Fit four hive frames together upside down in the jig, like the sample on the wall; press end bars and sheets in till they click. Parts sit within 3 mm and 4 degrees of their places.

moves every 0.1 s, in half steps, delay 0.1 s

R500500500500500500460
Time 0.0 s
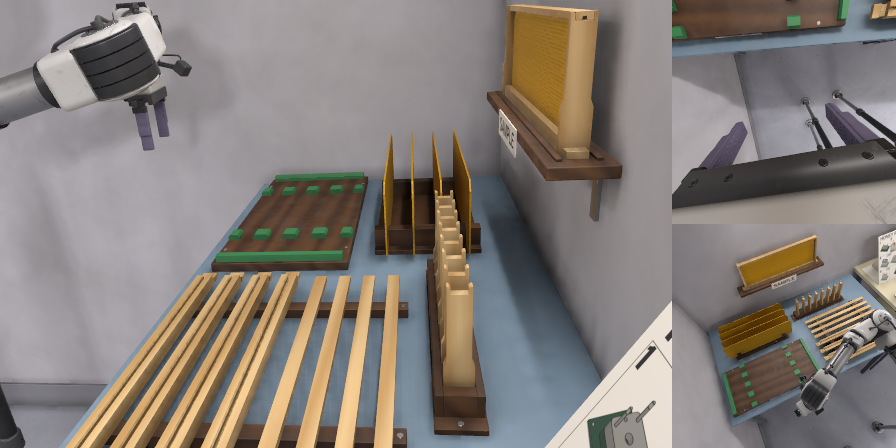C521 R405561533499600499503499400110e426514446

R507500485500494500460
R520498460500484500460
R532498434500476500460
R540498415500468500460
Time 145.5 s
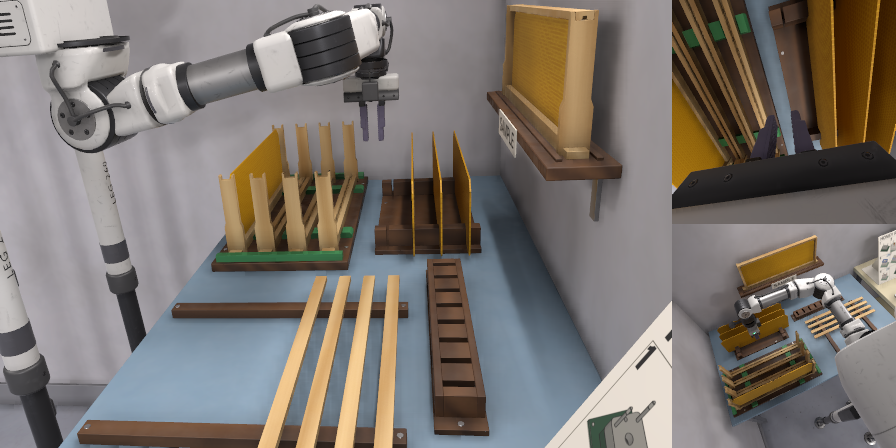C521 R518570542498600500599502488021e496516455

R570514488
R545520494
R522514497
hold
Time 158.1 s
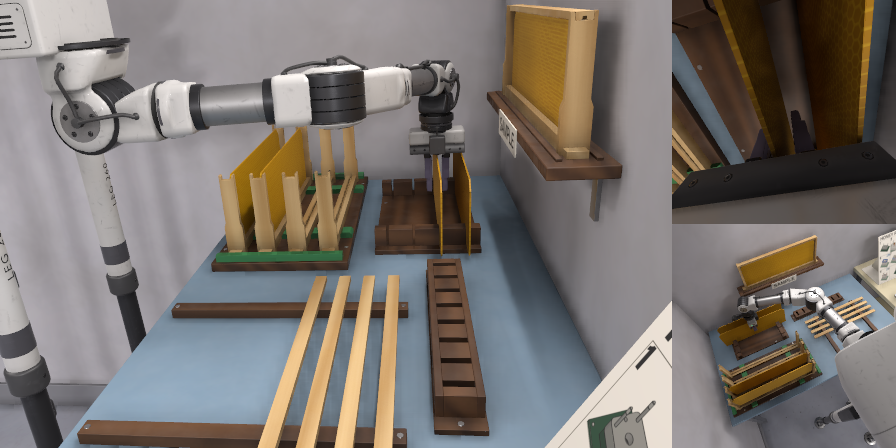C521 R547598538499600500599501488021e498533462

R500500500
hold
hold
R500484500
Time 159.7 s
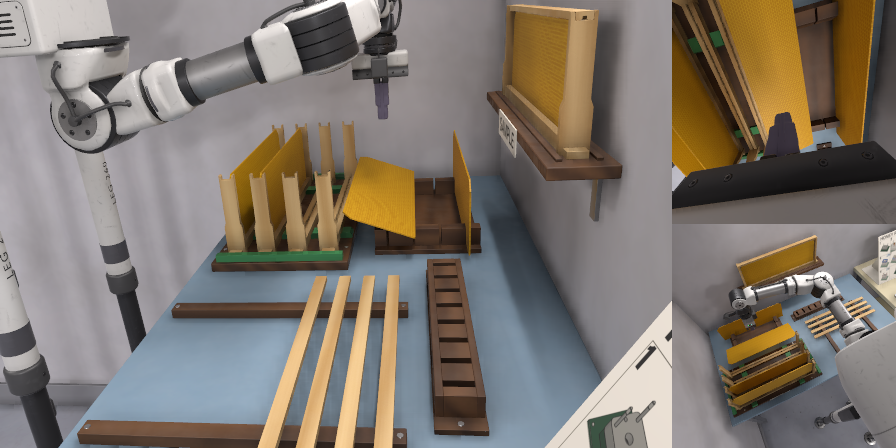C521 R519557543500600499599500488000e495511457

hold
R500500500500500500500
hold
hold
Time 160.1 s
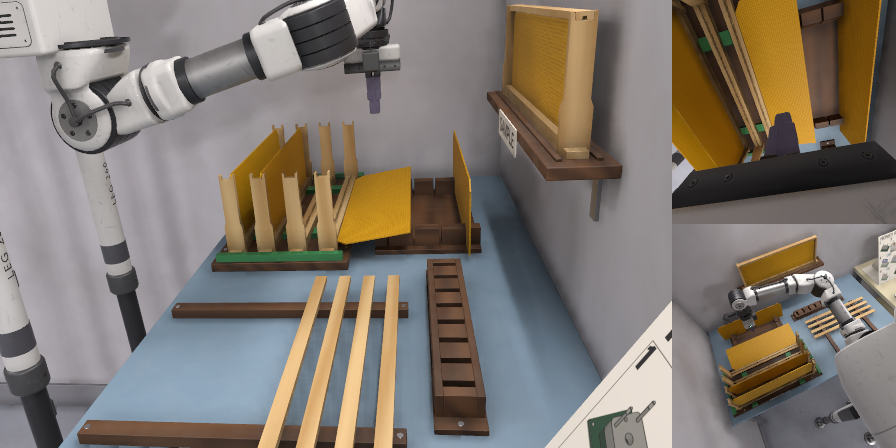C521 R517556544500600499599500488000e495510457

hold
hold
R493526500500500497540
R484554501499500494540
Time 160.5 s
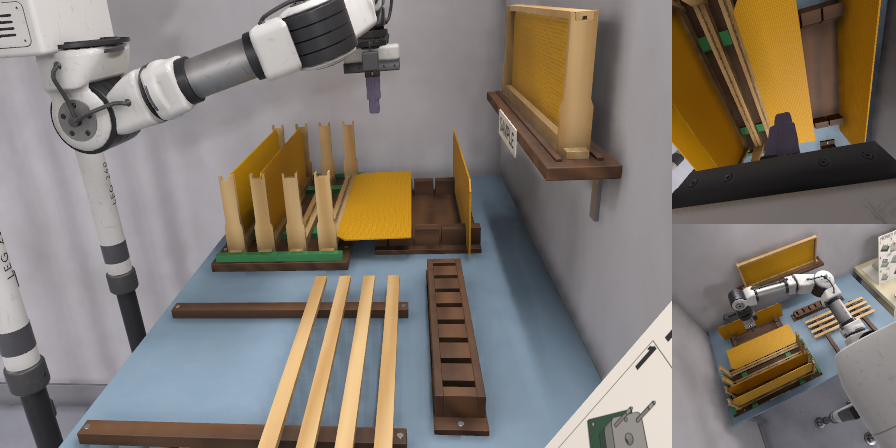C521 R517555544500600499599500488000e495510457

R478580499498500489540e504524485
R473592499500500487540e504526488
R470598500500500487540e506534492
R470600500498500489537e507536498
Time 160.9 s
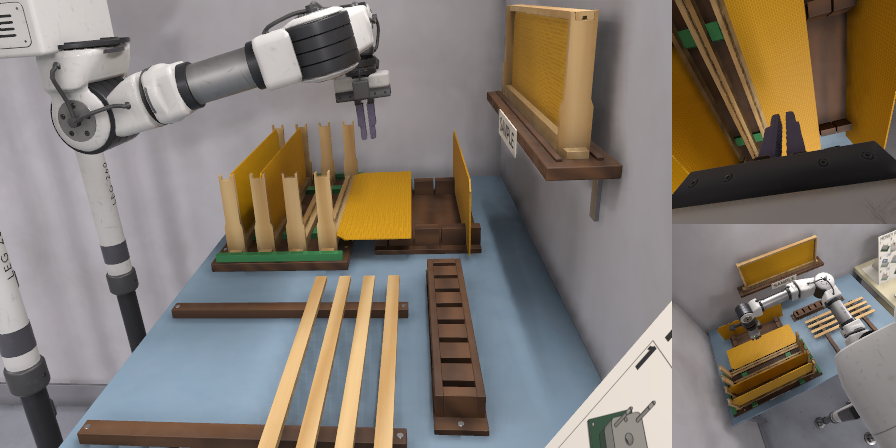C521 R512571544507600498599493488015e496515454

R470600500498500489500e506536502
R470594500498500489500e505532506
R477574500498500489500
R484552501
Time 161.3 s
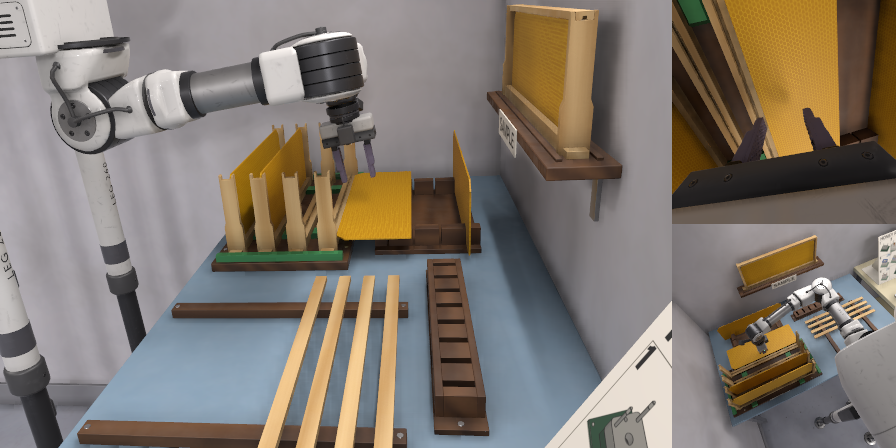C521 R506593543516599497598484487052e497523455

R490528500500500497500
hold
hold
hold
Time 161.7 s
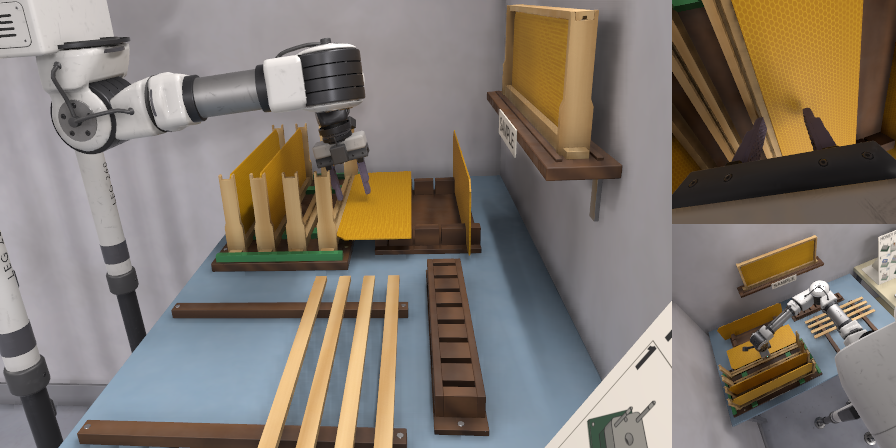C521 R503600543520598497597480487052e498526456

hold
hold
R504500498
hold
hold
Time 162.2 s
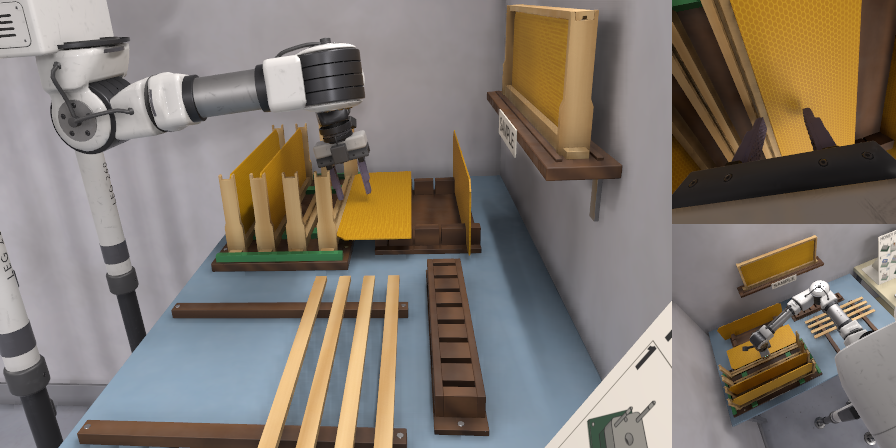C521 R504600543520598497597480487052e498526456

hold
R497508500
R497516500
R499516502
R504510501
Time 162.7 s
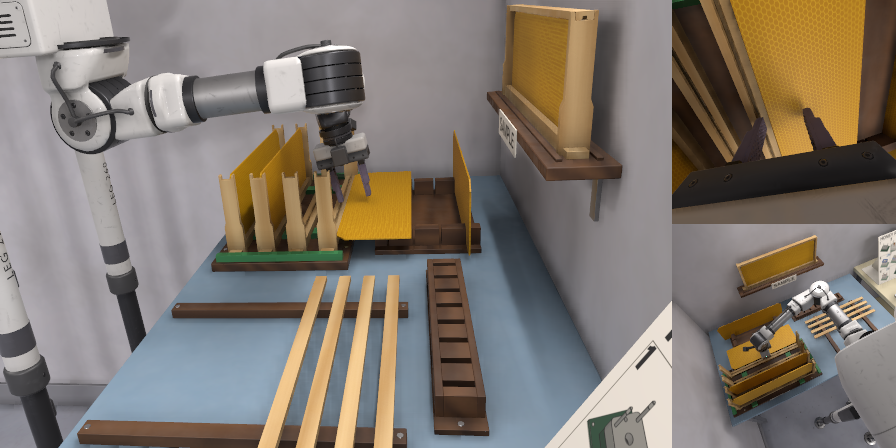C521 R504602543520598497597480487052e498527456

R511506498
R515504497
R522502497
R528500496e499494494
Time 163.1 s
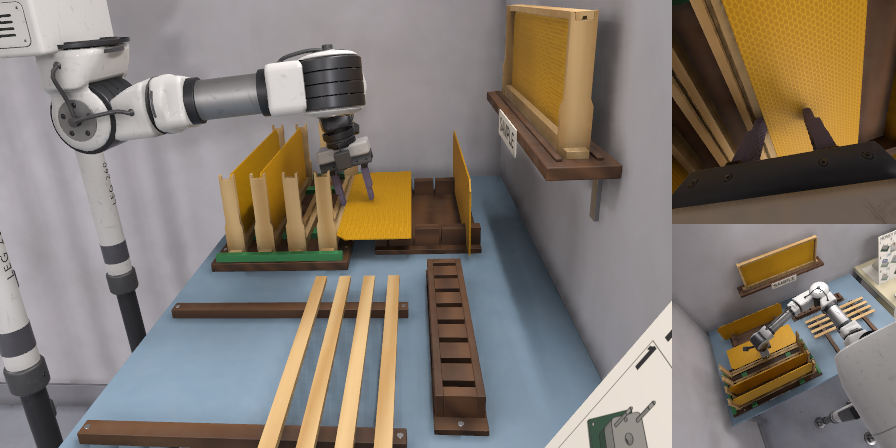C521 R506604543519598497597480487052e498528456

R531498496
R528500496
R522500497
R517500498
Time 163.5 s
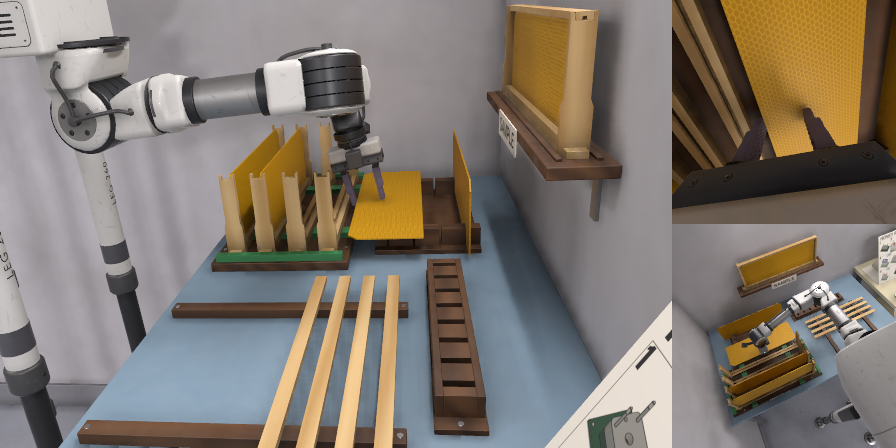C521 R512604542519598497597480487052e498528455

R506498499499500492500
R493494502498500483485
R486492505497500478500
R488492503498500473500e499474517
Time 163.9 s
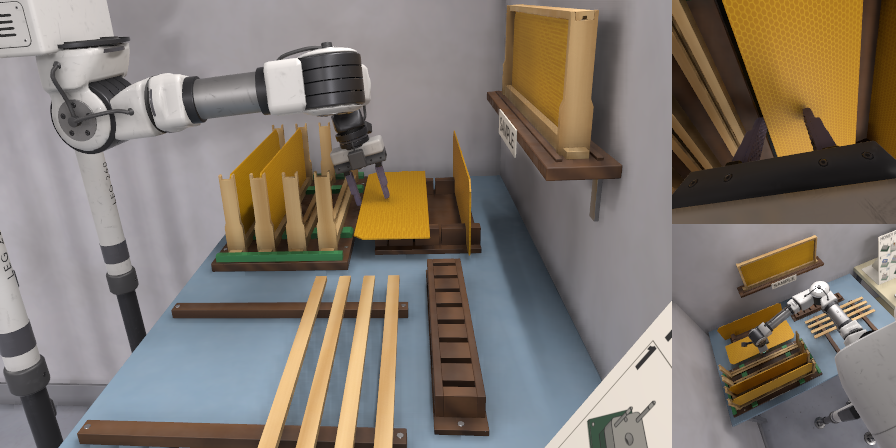C521 R513603542525597496596474488052e498527456

R489492502497500470500
R489492502496500469500
R490492503495500471500
R490492503495500474500
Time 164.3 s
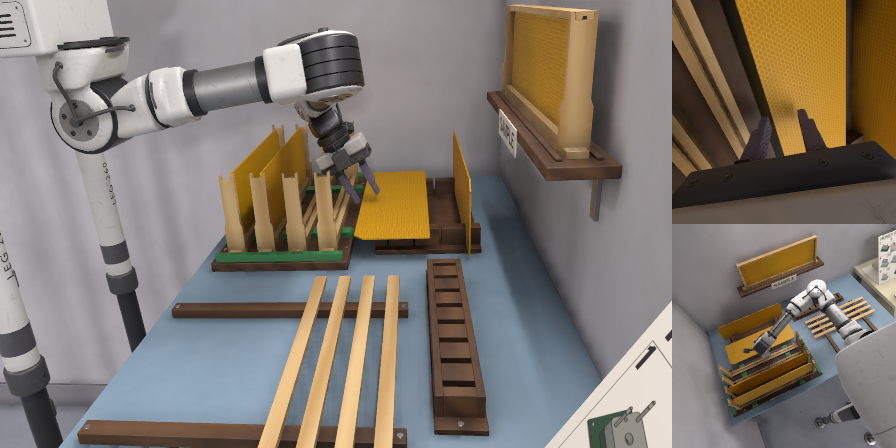C521 R511601543546589494588454488037e498522461

R492494501499500479500
R493496502499500484500
R497498500e498488516
Re499492504
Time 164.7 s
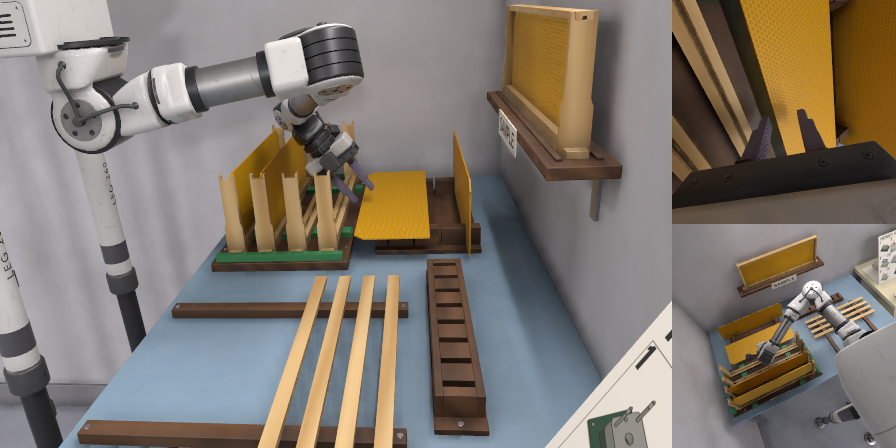C521 R509600543560580492579440489037e498521466

hold
hold
hold
hold
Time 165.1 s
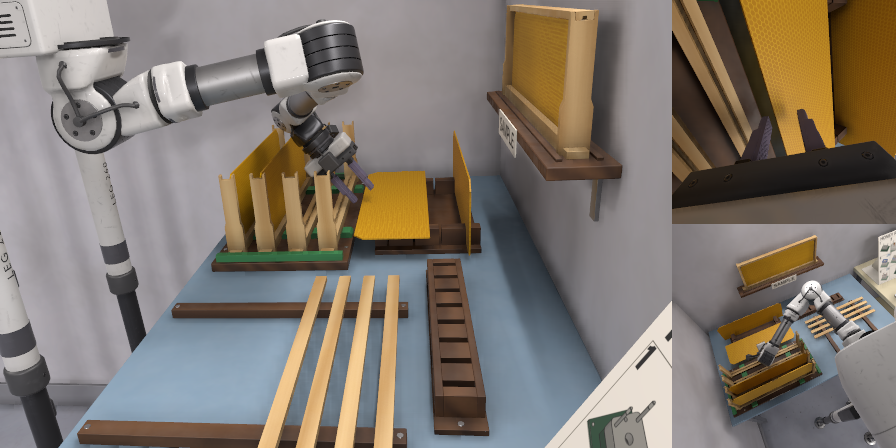C521 R509600543560579492579439489037e497520467

hold
R499502502
hold
R500500500498500499500
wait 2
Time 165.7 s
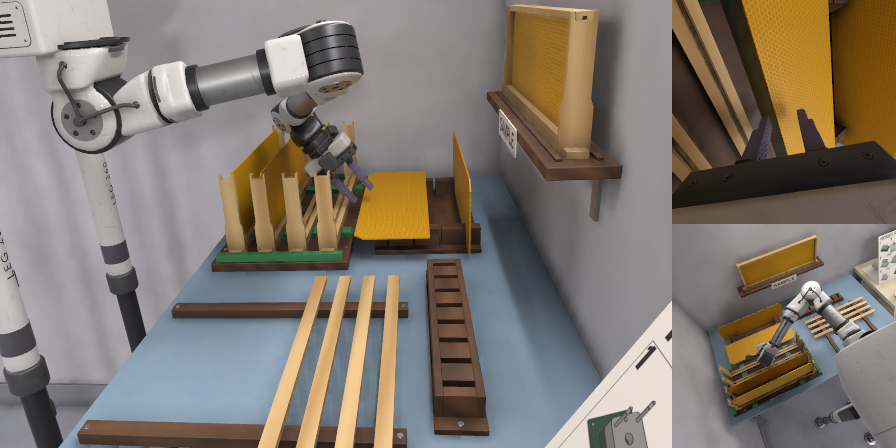C521 R509600543561579492578439490037e497520467

R510514497
R519526495
R521526496
R517518498
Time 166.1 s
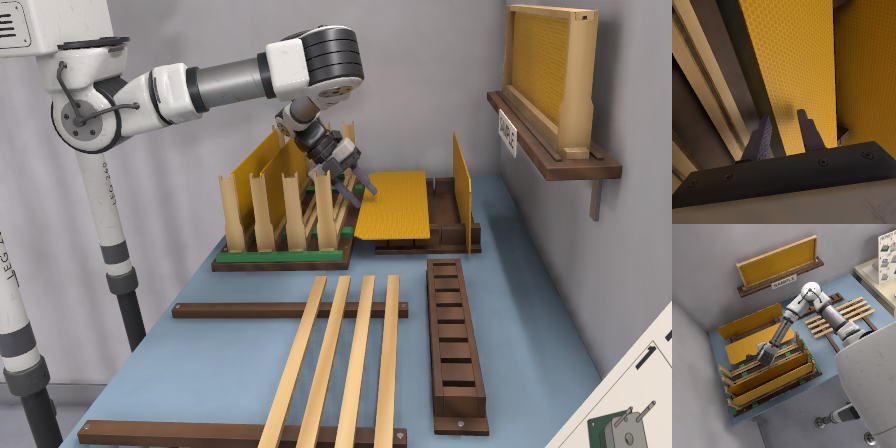C521 R511604543561579491578439490037e498522467

R508510499
hold
hold
R500500500500500500463
hold
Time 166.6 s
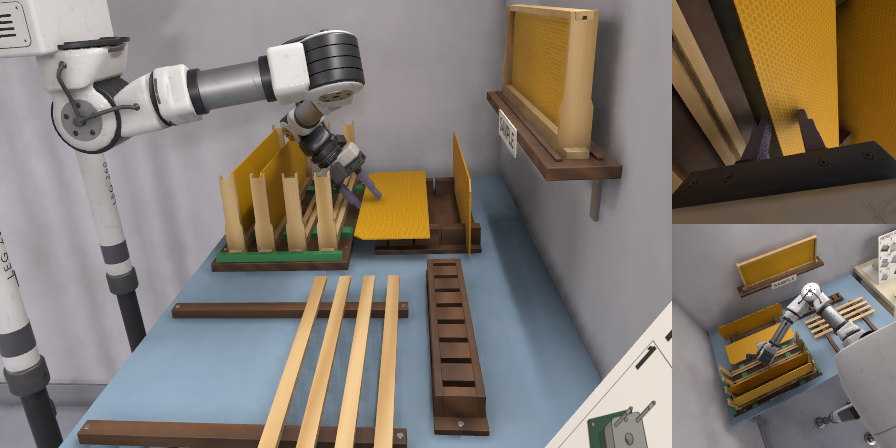C521 R513605542561579491578439490037e498523466

hold
hold
hold
hold
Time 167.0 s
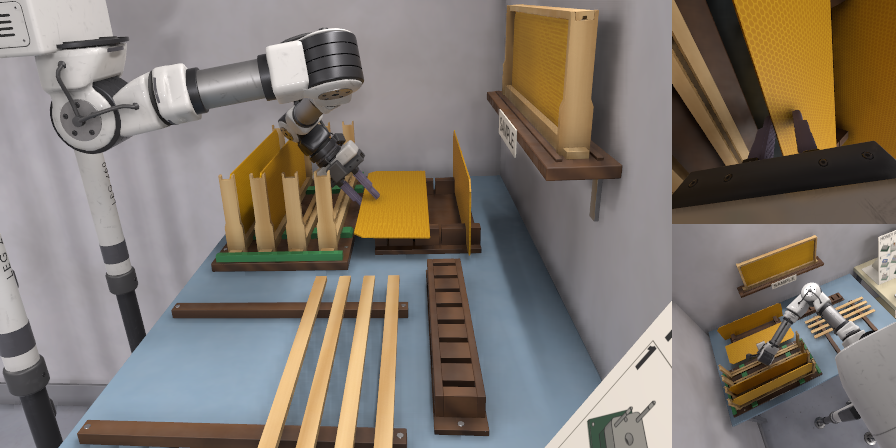C521 R513604542563578491577437490024e498523467

R500504500
R502482501
R506456499e496468479
R514438498e493458472
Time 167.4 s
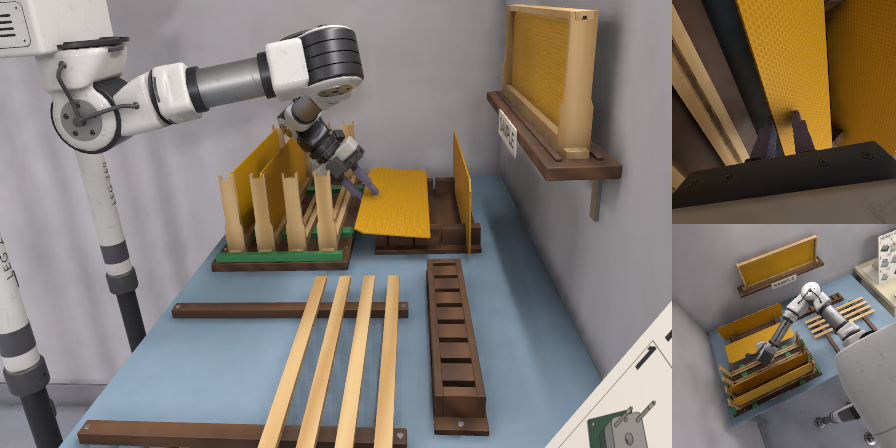C521 R513600543563577491576436490019e498522467

R525430497e491458468
R536430495e490460467
R543436493501500508500e490466467
R539450495502500517500e493480467
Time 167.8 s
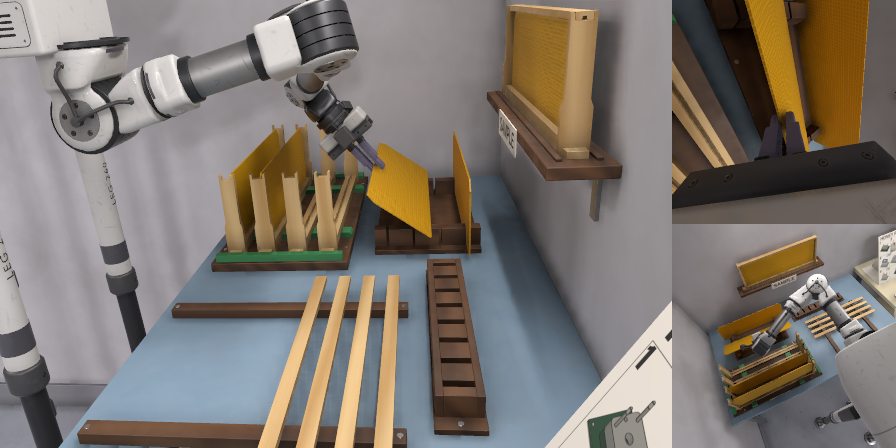C521 R520584542562578491577437490006e496512462

R528464496505498524500e494490468
R520476497504498528500
R514478498504500531500
R511480498506500532500
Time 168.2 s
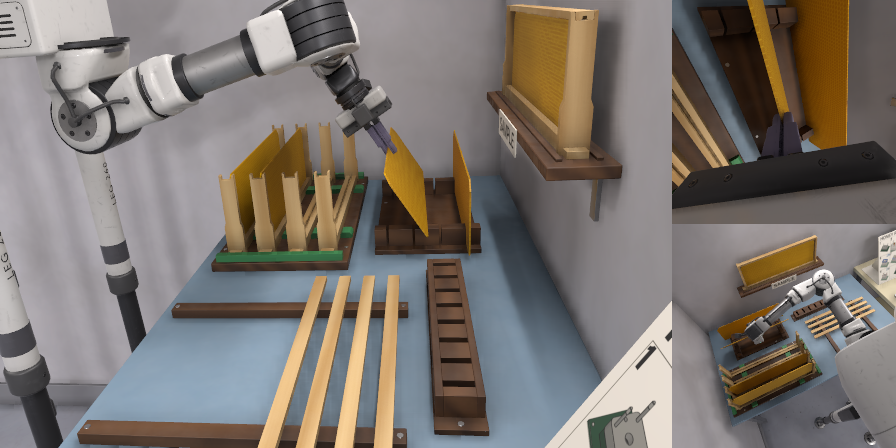C521 R525577541549587493586451489002e494509456

R513480500505500534500
R514482498505500534500
R516484499505500534500
R517486498503502535500
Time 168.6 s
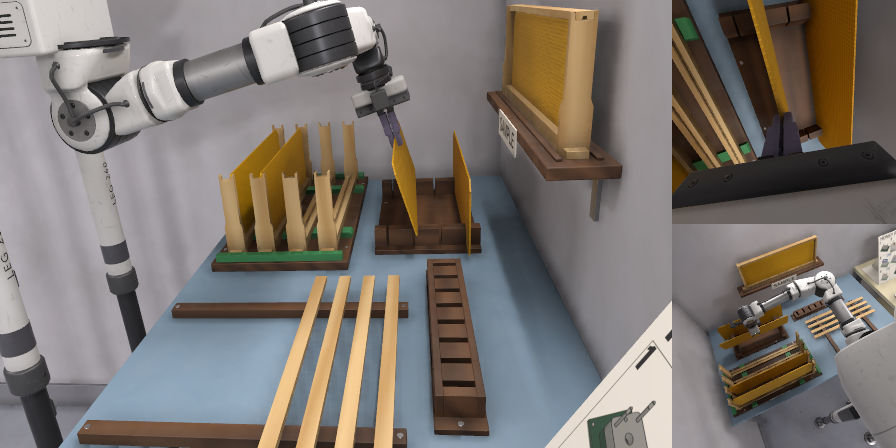C521 R528573541524597497596476488002e495512454

R515482497503500535500e505514516
R512462497504500528500e502500517
R510436500502500517500e498484516
R506412499e494462518
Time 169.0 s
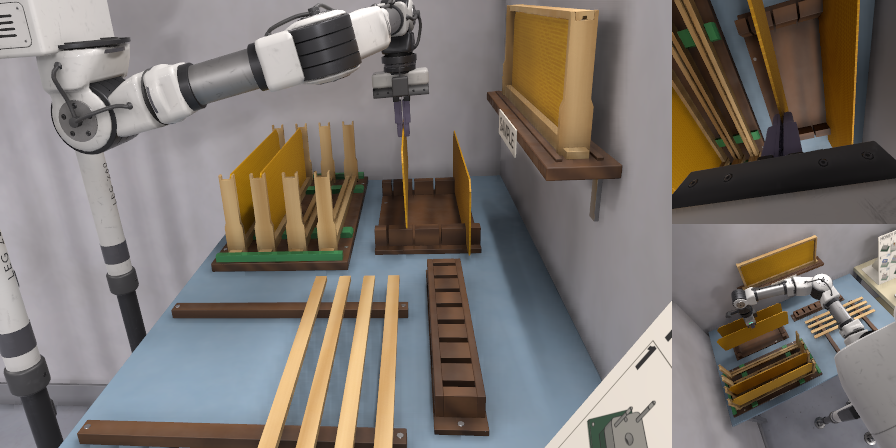C521 R531566541500600500599500488002e496515457

R502396501e488450516
R499390502500502500500e485448516
R500388500e484448521
R500388500e482446527
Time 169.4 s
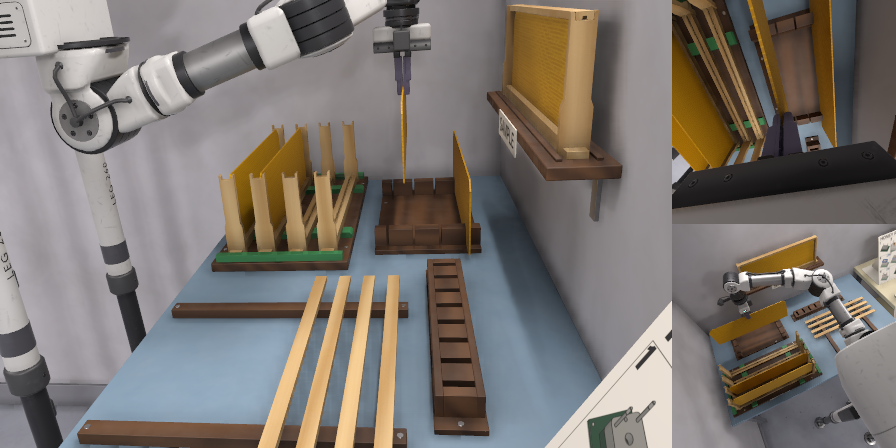C521 R531544541499600500599501487002e494506461

R490398503e480452523
R454434510e485466503
R417474517e489480484
R397496522e491486478
